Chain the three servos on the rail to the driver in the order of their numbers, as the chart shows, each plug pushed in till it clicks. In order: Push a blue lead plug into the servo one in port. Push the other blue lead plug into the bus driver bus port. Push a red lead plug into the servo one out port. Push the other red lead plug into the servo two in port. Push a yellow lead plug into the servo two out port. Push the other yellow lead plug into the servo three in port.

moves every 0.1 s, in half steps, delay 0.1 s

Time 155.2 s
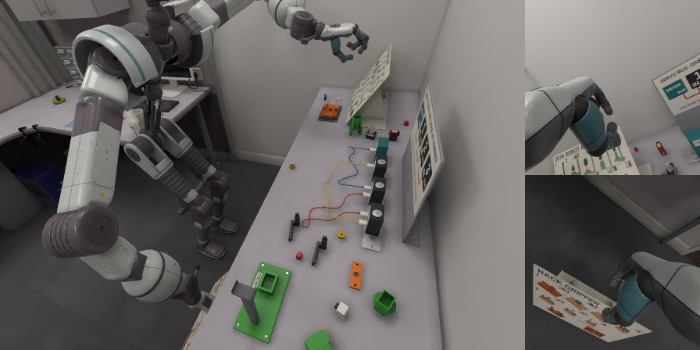C542 R409785353461591516584542467052t521522653i530594655m506594654e382614338 L587590513556582486421557520008t524462633i526422635m508446593e494532631

R502534496
R501514497
hold
hold
R502498499
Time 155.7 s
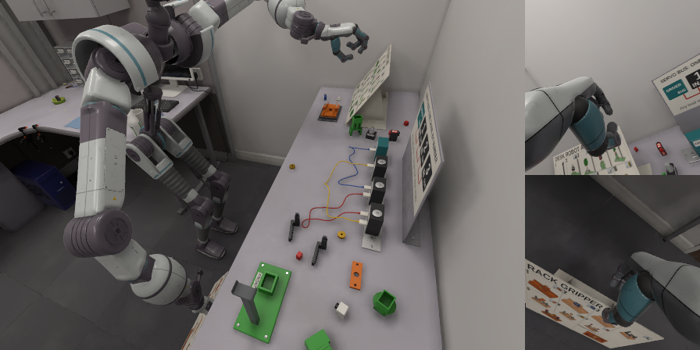C542 R408795353462591515585541466052t521522653i530594655m506594654e382623343 L587590513556582486421557520008t524462633i526422635m508446593e494532631

hold
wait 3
R494506506
R485512514
R473522522502502499500
R470532524
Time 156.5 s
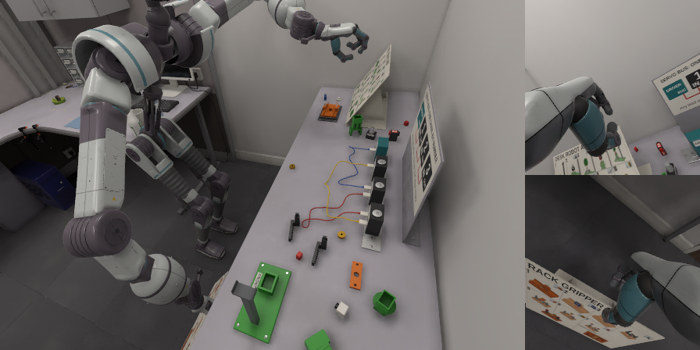C542 R408795354462591515585541466052t521522653i530594655m506594654e381624344 L587590513556582486421557520008t524462633i526422635m508446593e494532631

R472540520
R479544516t500501500i500498500m500499500
R479544508t500505500i500495500m500495500
R482542509i500495500
R484534505i500495500m500495500
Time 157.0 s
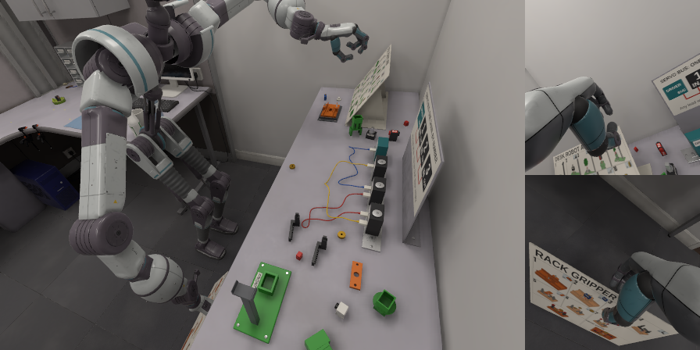C542 R401805358462591516585541466050t521523653i530592655m506593654e375634351 L587590513556582486421557520008t524462633i526422635m508446593e494532631

R490524504t500503500i500495500m500495500
R494512502t500503500
Rt500503500
Rt500501500i500498500
Rt500509498i500493498m500497499
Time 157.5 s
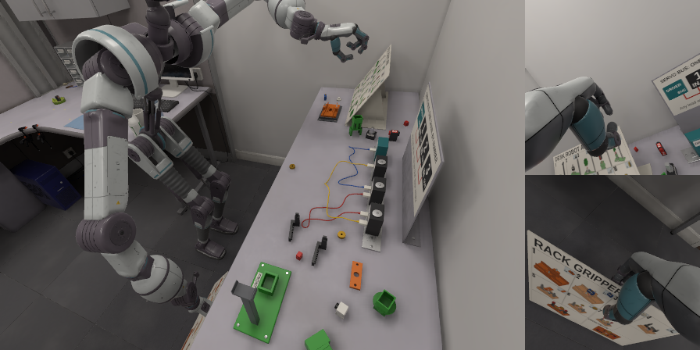C542 R399810359463591516585541466037t522529653i530585655m506586654e373639355 L587590513556582486421557520008t524462633i526422635m508446593e494532631

Rt500501500i500497500m500497500
Rt500503500i500496500m500496500
Rt500501501m500496501
Ri500496500m500496500
Rt500503500i500496500m500495500
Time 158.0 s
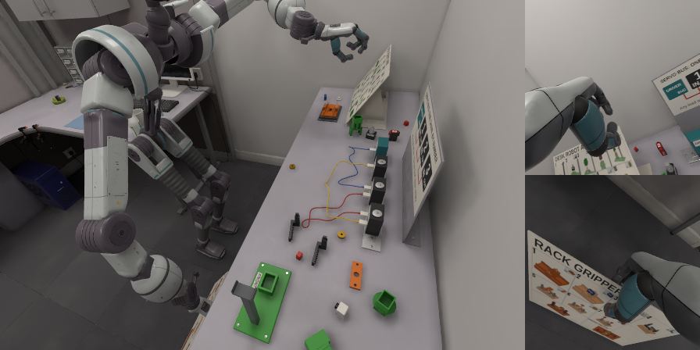C542 R399810359463591516585540466027t522533653i530580654m506581655e373639355 L587590513556582486421557520008t524462633i526422635m508446593e494532631

Rt500504500i500496500m500495500
Ri500496500m500495500
Rt500503500i500496500m500495500
Rt499503500i500496500m500495500
Rt499503500i500496500m500495500
